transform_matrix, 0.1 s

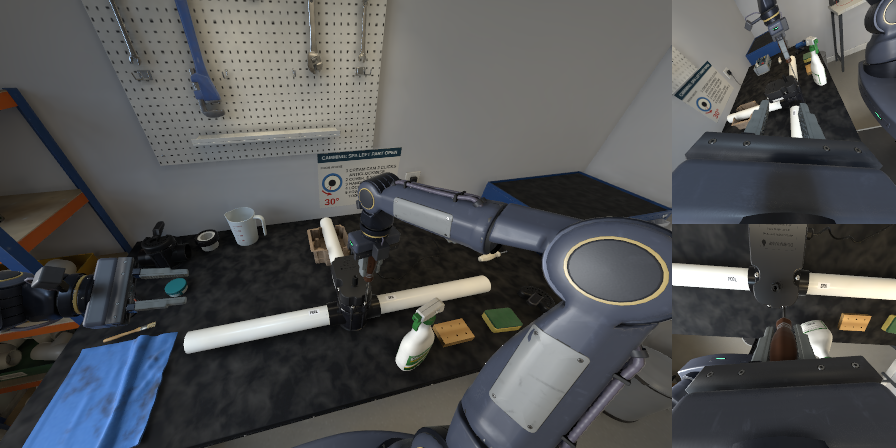R 433 -195 291, 1 0 -100, 14 -99 0, 27. L 404 209 374, 14 -94 -30, -88 3 -48, 42. Base. Camera 57 -19 744, 78 -18 -61, -23 -97 0
right matrix: 0.990 0.138 0.012 0.433 0.138 -0.990 0.003 -0.195 0.013 -0.001 -1.000 0.291; gripper: 0.027
left matrix: -0.463 -0.876 0.136 0.404 -0.328 0.027 -0.944 0.209 0.823 -0.482 -0.299 0.374; gripper: 0.042
base: 0.000 0.000 0.000

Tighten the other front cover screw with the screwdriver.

right matrix: 0.997 -0.071 0.012 0.433 -0.071 -0.997 0.000 -0.195 0.012 -0.001 -1.000 0.283; gripper: 0.000
left matrix: -0.463 -0.876 0.137 0.404 -0.328 0.026 -0.944 0.210 0.823 -0.482 -0.299 0.374
